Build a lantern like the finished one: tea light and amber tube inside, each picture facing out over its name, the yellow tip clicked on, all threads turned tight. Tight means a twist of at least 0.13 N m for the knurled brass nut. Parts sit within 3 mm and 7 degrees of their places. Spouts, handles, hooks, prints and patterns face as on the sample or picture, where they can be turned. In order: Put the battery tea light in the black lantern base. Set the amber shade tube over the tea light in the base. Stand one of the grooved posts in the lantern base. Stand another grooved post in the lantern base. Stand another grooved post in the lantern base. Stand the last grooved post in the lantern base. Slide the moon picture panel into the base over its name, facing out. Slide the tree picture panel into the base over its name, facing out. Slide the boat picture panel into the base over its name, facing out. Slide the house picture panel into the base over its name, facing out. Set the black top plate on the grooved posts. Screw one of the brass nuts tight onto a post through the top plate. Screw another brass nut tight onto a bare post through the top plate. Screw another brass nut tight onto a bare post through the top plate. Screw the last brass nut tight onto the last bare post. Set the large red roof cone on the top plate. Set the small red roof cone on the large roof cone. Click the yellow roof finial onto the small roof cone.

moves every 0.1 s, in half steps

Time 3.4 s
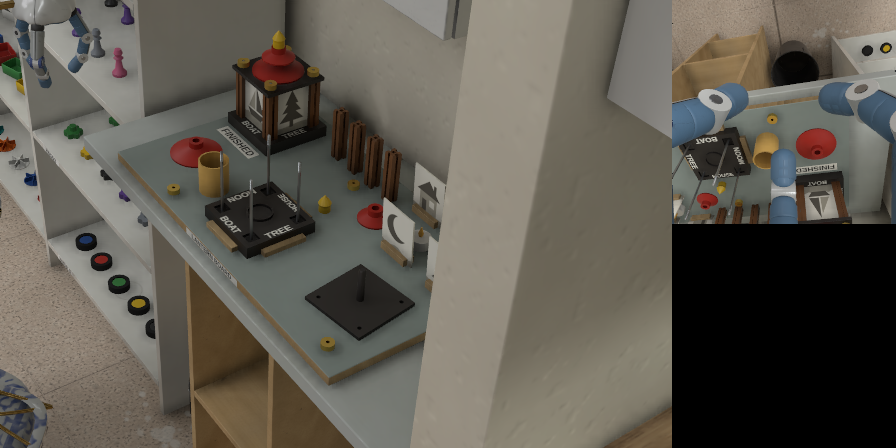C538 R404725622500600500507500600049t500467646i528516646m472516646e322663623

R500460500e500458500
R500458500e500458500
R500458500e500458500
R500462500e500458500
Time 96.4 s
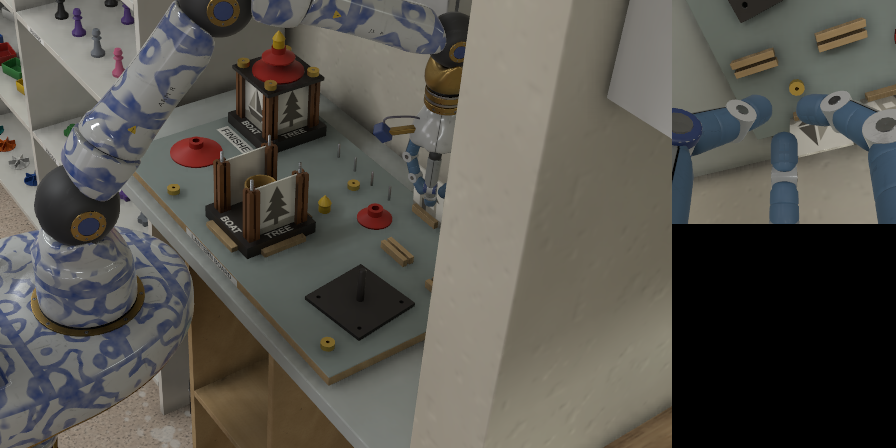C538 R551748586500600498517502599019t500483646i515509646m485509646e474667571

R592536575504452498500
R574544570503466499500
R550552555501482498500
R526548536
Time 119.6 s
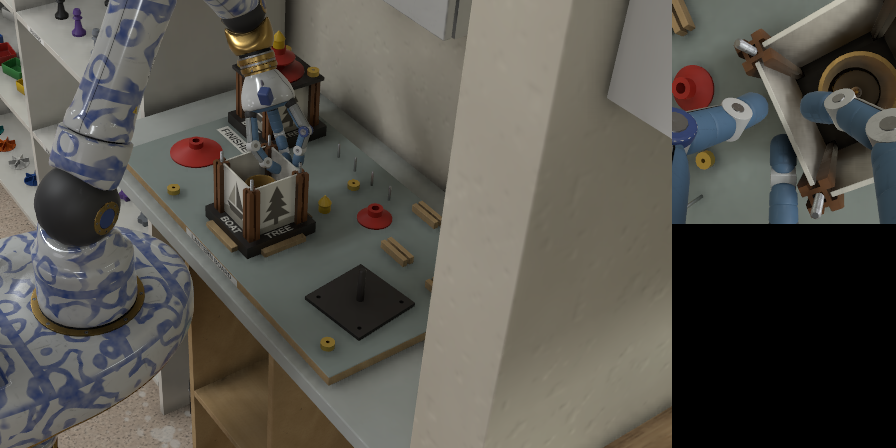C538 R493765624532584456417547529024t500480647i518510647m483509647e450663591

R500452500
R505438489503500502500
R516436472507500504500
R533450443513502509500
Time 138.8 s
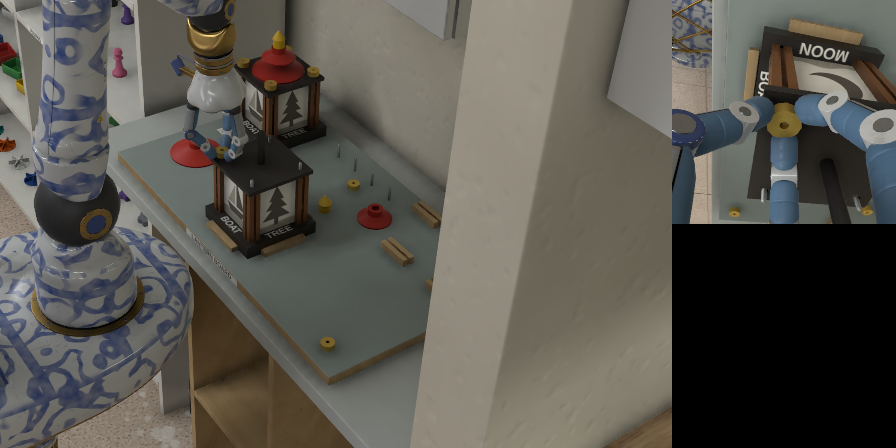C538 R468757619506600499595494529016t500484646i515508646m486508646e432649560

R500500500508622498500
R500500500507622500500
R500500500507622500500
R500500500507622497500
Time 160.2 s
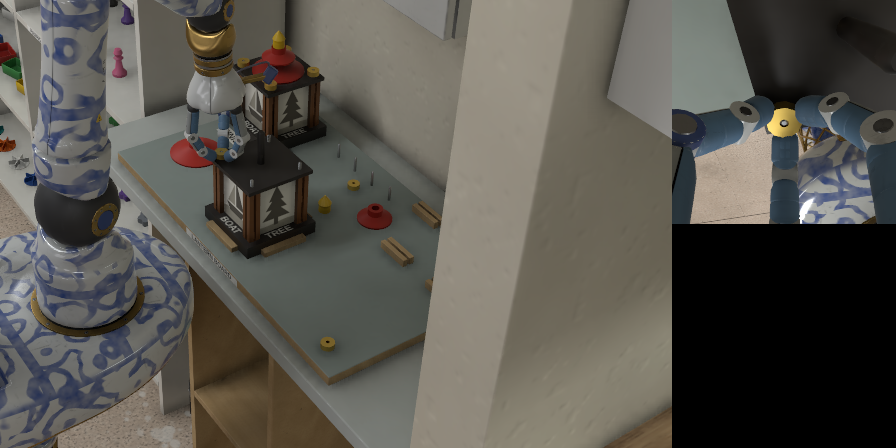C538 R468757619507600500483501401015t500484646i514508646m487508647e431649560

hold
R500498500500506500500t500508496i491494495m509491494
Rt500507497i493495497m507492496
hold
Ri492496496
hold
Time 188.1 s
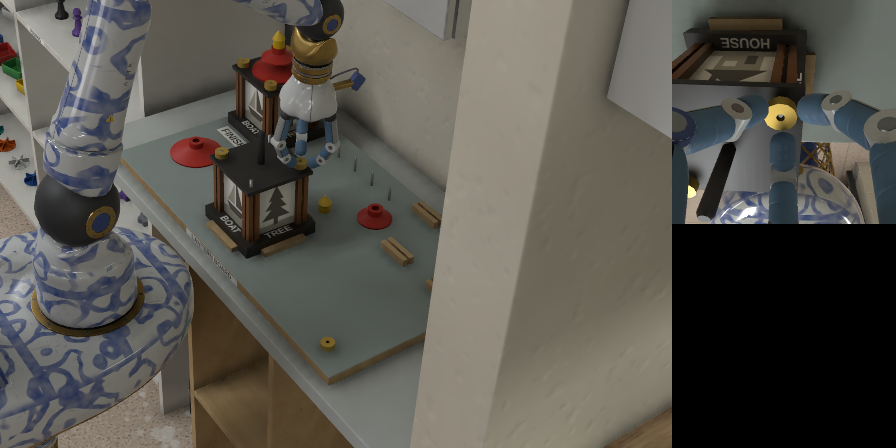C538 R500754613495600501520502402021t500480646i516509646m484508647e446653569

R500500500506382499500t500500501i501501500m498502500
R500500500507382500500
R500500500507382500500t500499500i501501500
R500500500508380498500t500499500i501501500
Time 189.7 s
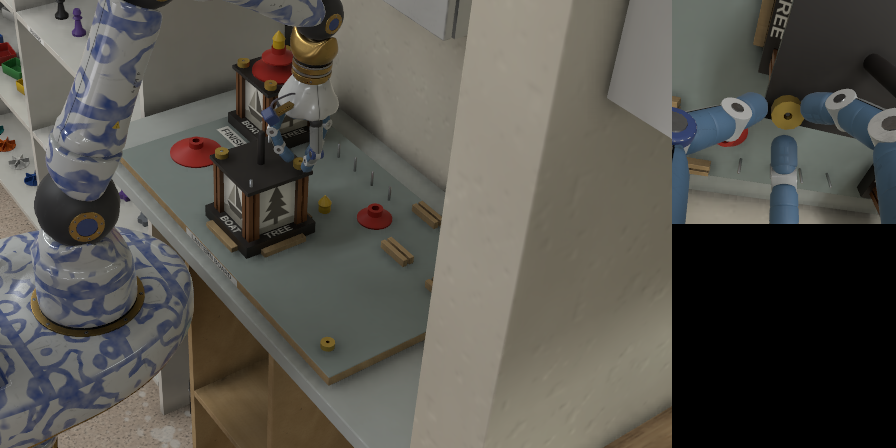C538 R500755614495600501453497588025t500480647i518510646m482510647e450653564

R500500500506380499500
R500500500506382499500
R500500500508382498500
R497502501508382498500e512502486
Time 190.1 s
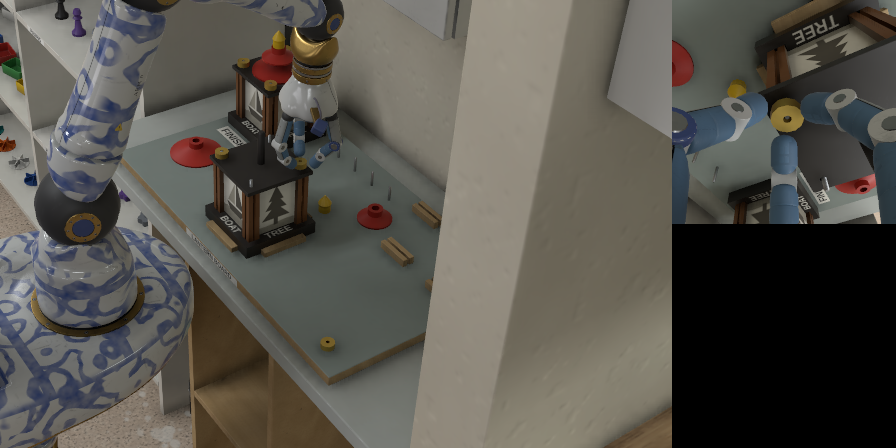C538 R500755614495600501406495532025t500480647i518510646m482510647e452654563

R497506501508380498500
R497508501507380497500
R496508499506390499500
R497506498503430499500
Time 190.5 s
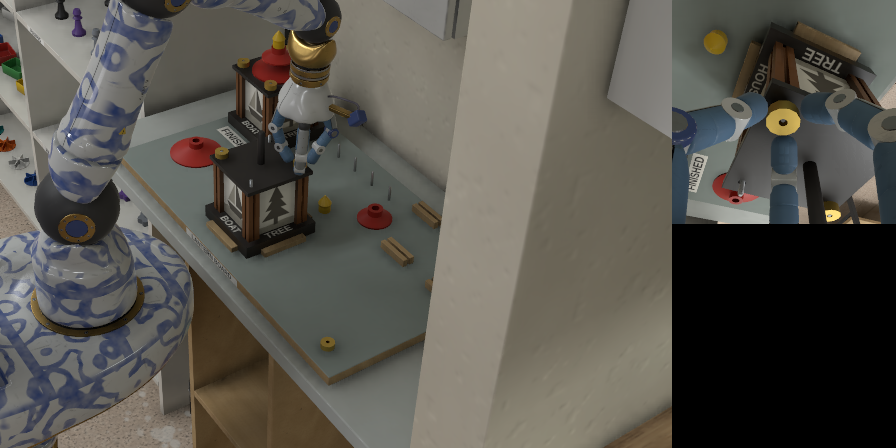C538 R499757614495600501417496445025t500480647i518510646m482510647e454654560

R500502500502472501500
R500500500
hold
Rt500503500i498499500m503498500
R500500500500504500500t500505500i497498500m505497500
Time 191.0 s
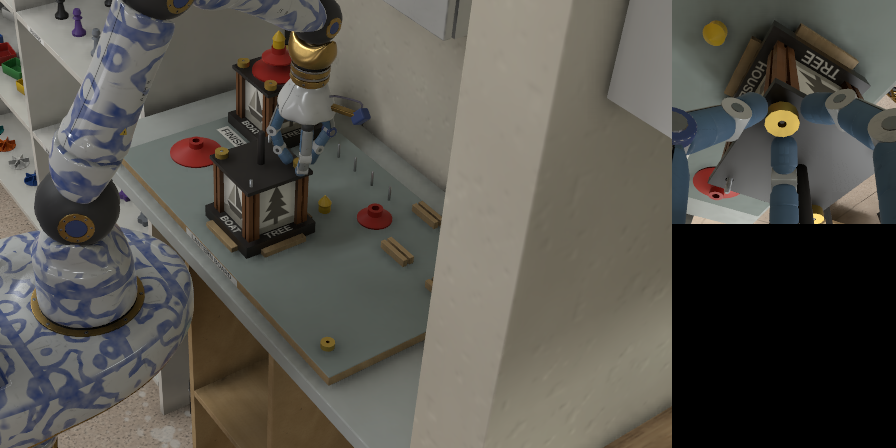C538 R499757614494600501420496440024t500480647i517510646m483510647e455654560

R501500503500510500500t500505500i497498500
R501500503500514500500t500499500i496498501
R500500500498524499500i496498500m500500499
R498500499496558499500t500504498i497498498m505497497
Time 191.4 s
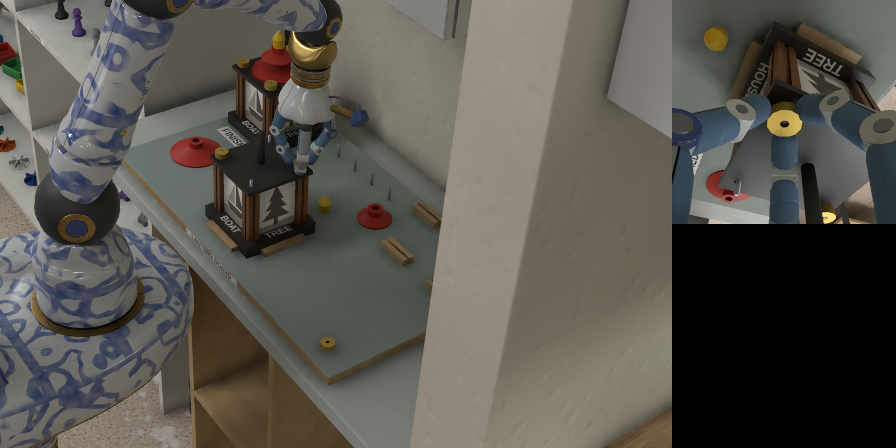C538 R499757614495600501414496449019t500481647i515509647m485509647e455654560

R500500500494596501500t500509497i493496495m510494495
R500500500494614501500t500510497i491496495m511493495
R500498500493618503500t500509496i489496494m511492494
R500498500493620503500t500509496i488496494m512491493
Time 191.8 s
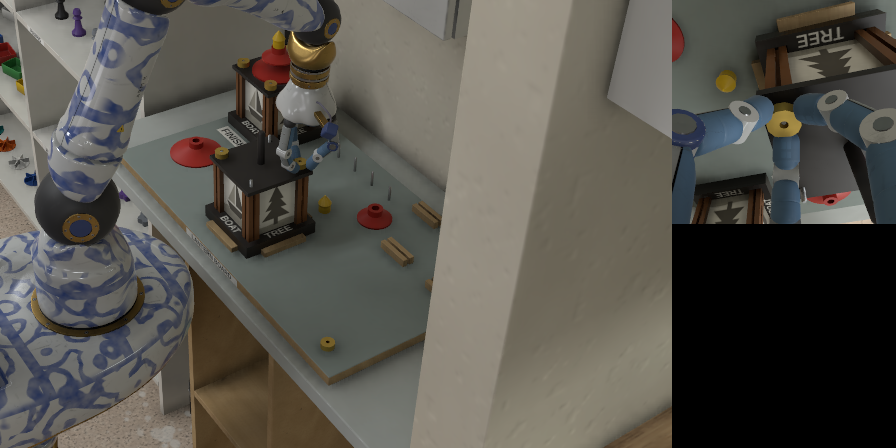C538 R499757614495600501403495522016t500484647i515507646m487509647e453654562

R500498500492620502500t500510496i487496494m512490493
R500498500492618502500
R500498500492618502500
R500498500493620500500
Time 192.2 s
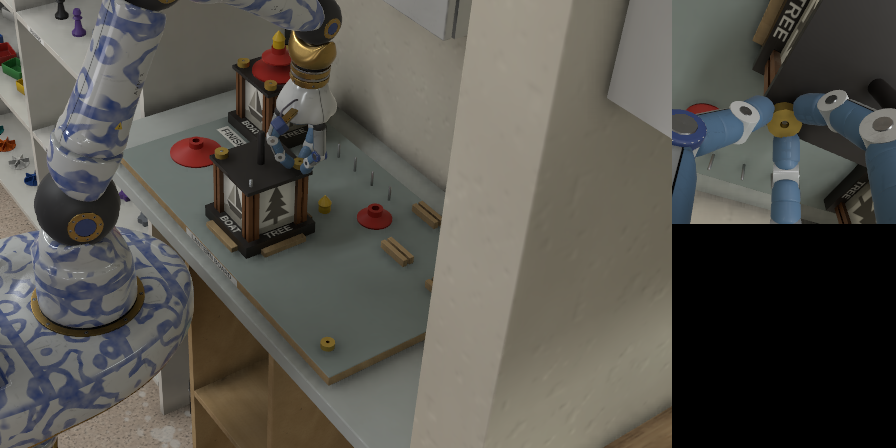C538 R499757614495600501453497588016t500484647i515507646m487509646e451654564

R500500500493620500500
R500500500494620501500
R500498500493620503500
R500498500493618503500t500510495i486497494
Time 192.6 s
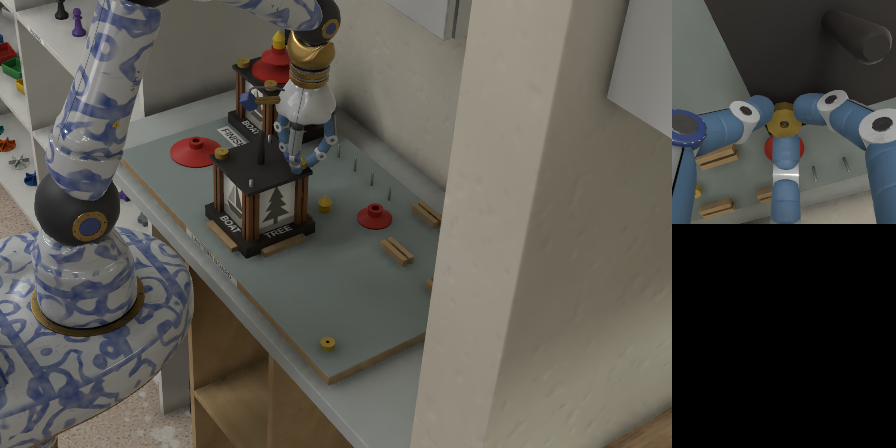C538 R499757614495600501536501593016t500484647i515507646m487509646e450654566

R500500500493618503500
R500498500493620503500
R500498500492620502500
R500500500492618502500
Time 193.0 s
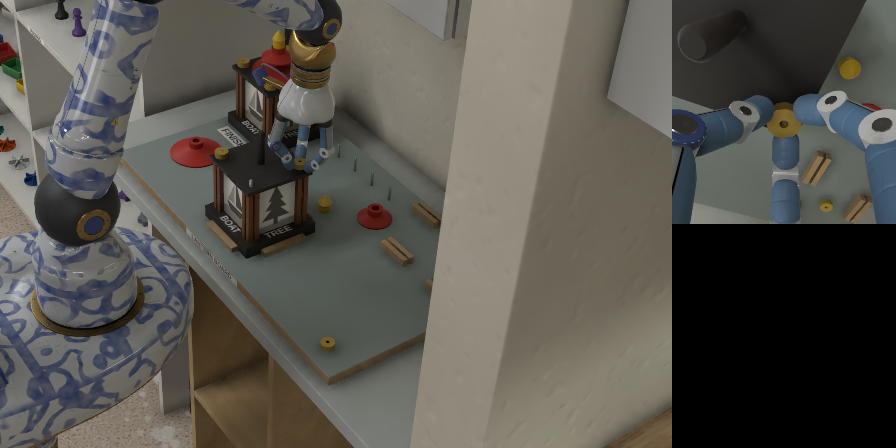C538 R499757614495600501590505543015t500484647i514507646m487509646e449654568

R500500500493618500500
R500498500494620501500
R500498500494618501500i487498494
R500500500493620503500
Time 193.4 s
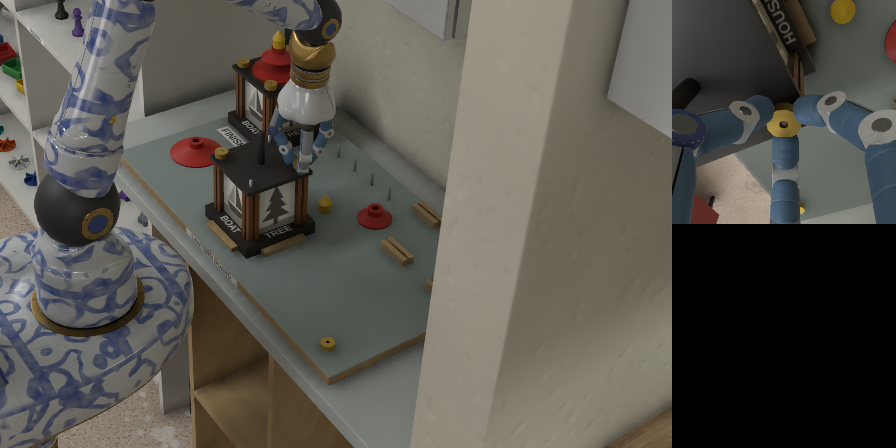C538 R499757614495600501587505451015t500484647i514507646m487509647e448654569

R500500500492620502500
R500498500492618502500
R498498499493618500500
R498498499494620501500
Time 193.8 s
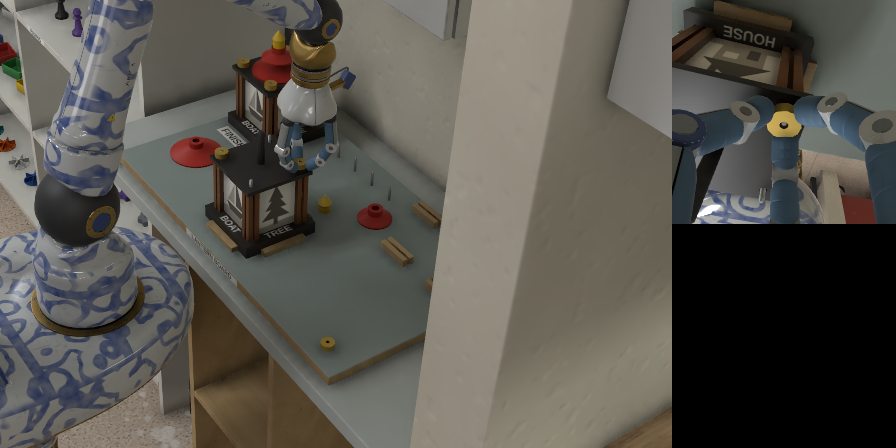C538 R499757614495600501520502402015t500484647i513508646m486509647e446654571

R498498499494620501500
R500500500492618502500
R500498500492610502500
R500498500496572499500
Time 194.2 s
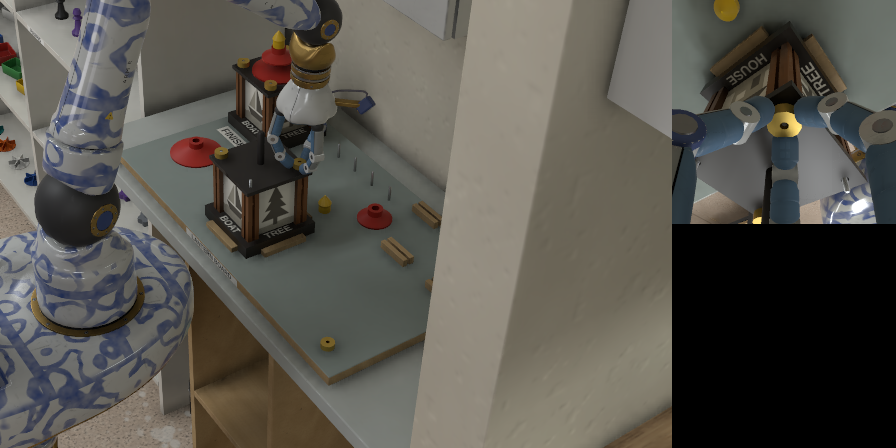C538 R499757614495600501448498414015t500485646i513508646m486509647e445654572

hold
R500498500500504500500t501508496i490499496m512492493
Rt501507497i492500497m510493495
Rt500505498i494500498m508495496
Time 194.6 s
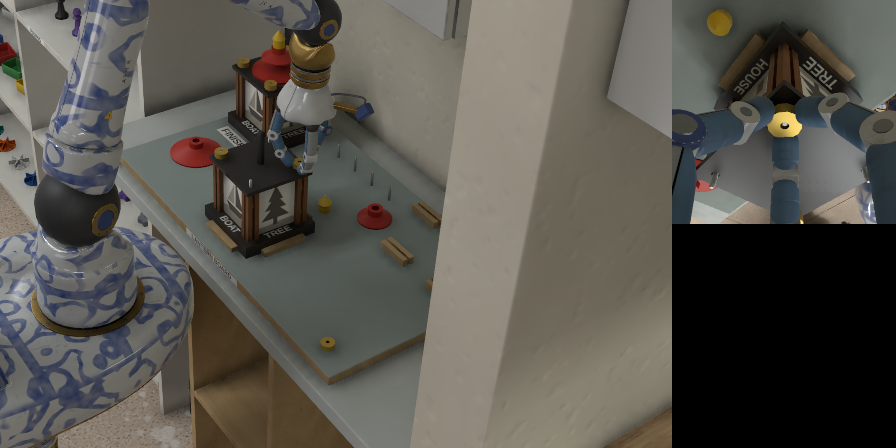C538 R499757614495600501431497428016t500485646i514509646m486509647e445654572

R498496499500490500500t500502499i498499499m503498499
R498494499502474501500t500499500i500499500m499500500
R501492498504438501500t500499500i501500500
R503488499506404499500t500499499i501501499m499501499
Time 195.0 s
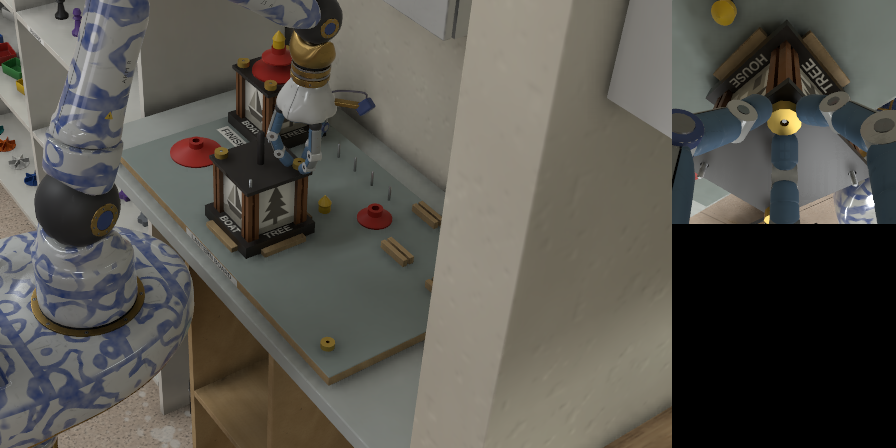C538 R499756614495600501448498415019t500482647i515509647m484510648e445654572

R503490499507386497500t500498499i502501499m499501499
R503494499508382498500t500497500m498502500
R503498499507380500500m497501500
R502500501507380500500i502501501
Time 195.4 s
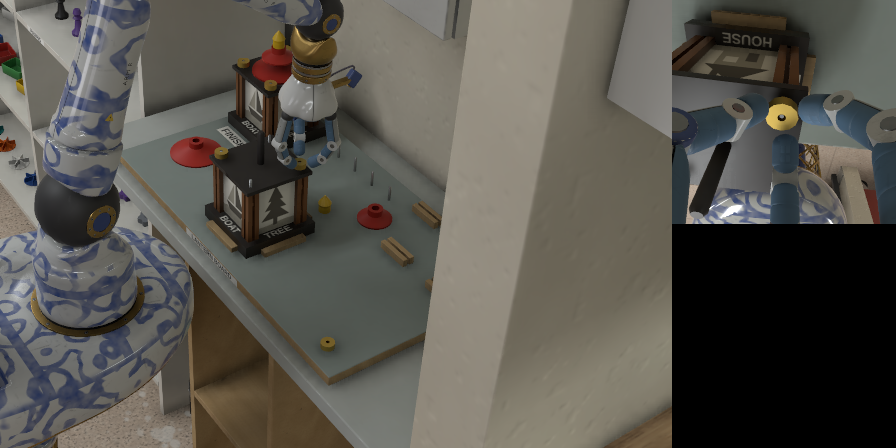C538 R500754614495600501529502404023t500480646i516510646m483511647e446653570

R500500500508382498500
R498500499508382498500
R499500497507380497500
R500500500506380499500m500499500
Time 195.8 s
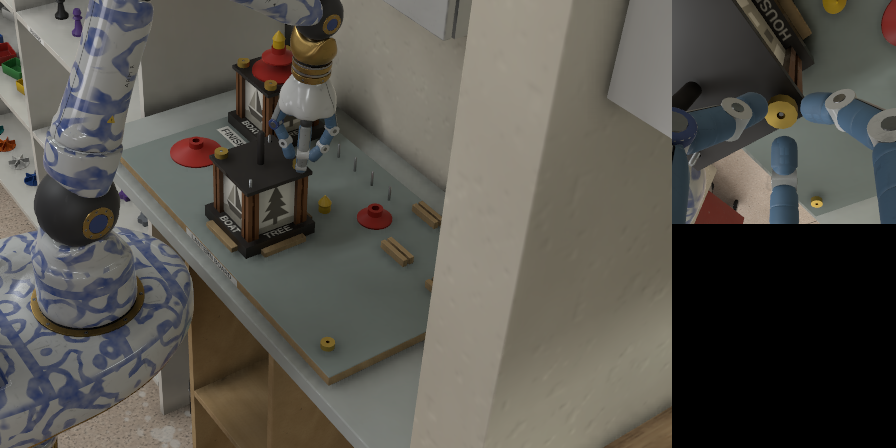C538 R500755613495600501591505459025t500480647i518511647m482511647e447653568

R502500501507382500500
R502500501507382500500
R500500500508382498500
R498500499507380497500
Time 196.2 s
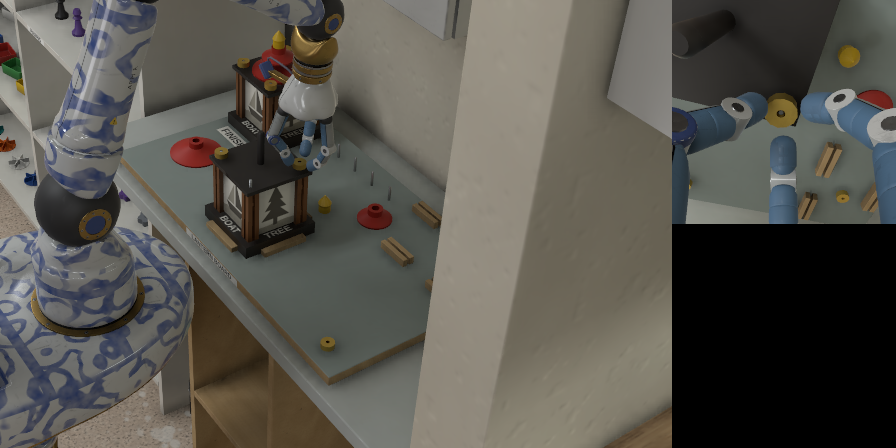C538 R500755614495600500594505532025t500480647i518511647m481510647e448653567

R500498500507382497500
R500498500506382499500
R500500500507380500500
R500500500507380500500
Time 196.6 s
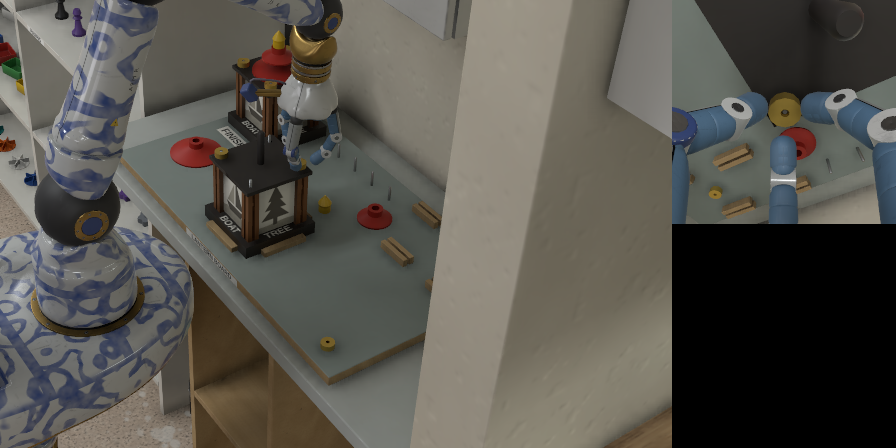C538 R500755614495600500538501593025t500480647i518511647m482510647e449653566

R500500500507382500500
R500500500507382497500
R500500500507380497500
R500498500508380498500
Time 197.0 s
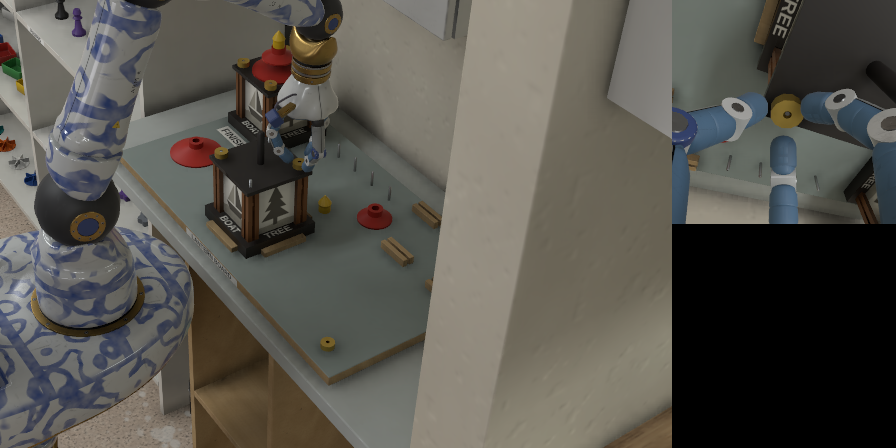C538 R500755614495600501445497584025t500480647i518511647m482510647e450653564

R500500500507382500500
R500500500506382499500
R498504499507380497500
R497506501508380498500
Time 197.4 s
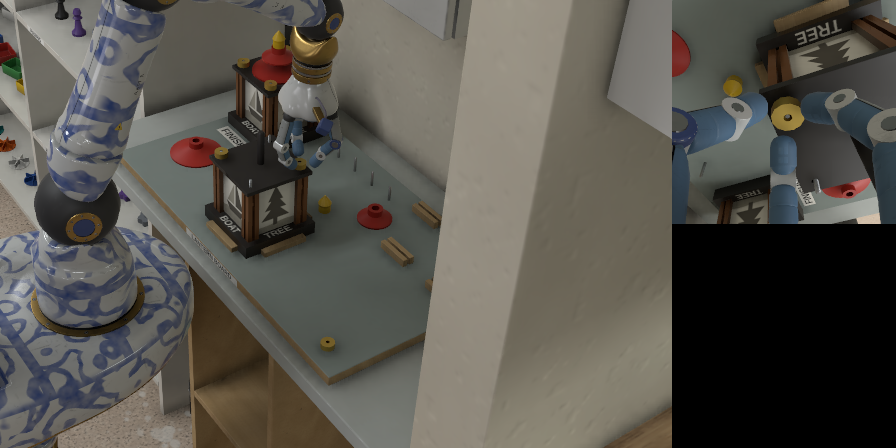C538 R500755614495600500403495524025t500480647i518511647m482510647e452654563

R497508501508382498500e514504485
R497508501506390499500
R498506499503430499500
R498502499503472499500
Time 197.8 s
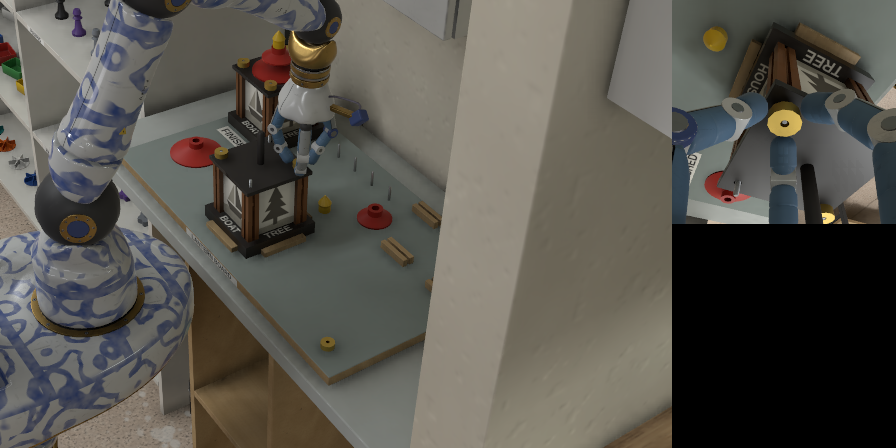C538 R499757614495600500417496444025t500480647i518511647m482510647e454655561

hold
R498500499500500500500
R500500500
hold
